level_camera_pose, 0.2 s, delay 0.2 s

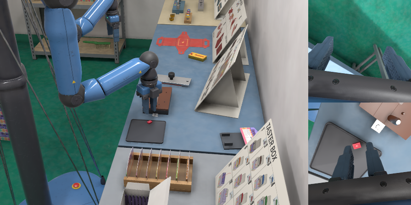R -28 900 1361, 0 100 0, 81 0 59, 26. L -228 831 1972, 0 100 0, -40 0 92, 94. Base. Camera 965, -1 54 84, 100 1 0
R493725590500600500581500559026 L443708743500600500460500592094 B500500500

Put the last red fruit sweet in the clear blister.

R493730587500600500573500569027
